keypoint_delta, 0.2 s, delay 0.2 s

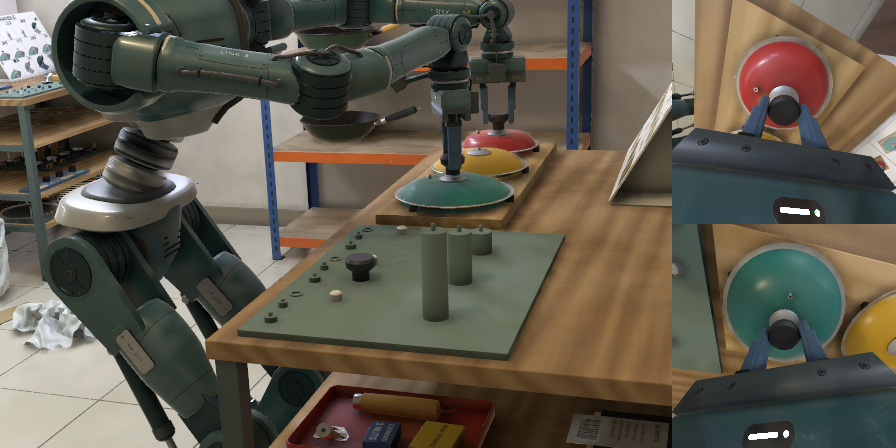R 175 372 1652, 1 100 -1, -7 1 100, 40. L 309 372 2018, 1 100 -1, 99 -1 -17, 40. Base. Camera 461, -2 28 96, 100 6 0

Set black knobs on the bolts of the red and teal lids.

R501502499457501528542500472 L500502499465500468535499536 B500500500
